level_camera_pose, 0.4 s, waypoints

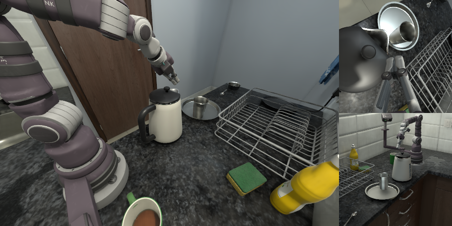R 17 138 370, 40 71 57, 75 -62 24, 0. Camera 401, 0 60 80, 100 0 0
R504535342540571557575438524000

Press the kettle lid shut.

R503530341540571557575438524040
